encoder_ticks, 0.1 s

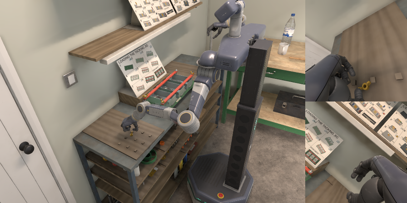R joints 96 54 -21 112 95 -99 -19, 330 -428 399, 47 12 -88, 85 23 48, 30, tips 15 24 125, 24 69 125, 6 69 125, -10 40 66, -21 40 59. L joints 90 61 -99 88 42 -48 32, 469 475 51, 0 0 -100, -93 -37 0, 17, tips 17 -24 106, 17 -70 107, 6 -43 75, -10 -40 66, -22 -39 59. Torso joints 667. Base. Camera -339 1265 1038, 50 -65 -57, -82 -57 -7
3139,2658,1813,3320,3130,916,1833,30,15,24,125,24,69,125,6,69,125,-10,40,66,-21,40,59,3076,2741,926,3045,2525,1502,2411,17,17,-24,106,17,-70,107,6,-43,75,-10,-40,66,-22,-39,59,667,0,0,2048

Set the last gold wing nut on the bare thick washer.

3138,2658,1813,3320,3129,917,1833,30,15,24,125,24,69,125,6,69,125,-10,40,65,-21,40,60,3074,2721,918,3025,2509,1520,2408,17,17,-24,106,17,-70,107,6,-43,75,-10,-40,67,-21,-39,59,667,0,0,2048
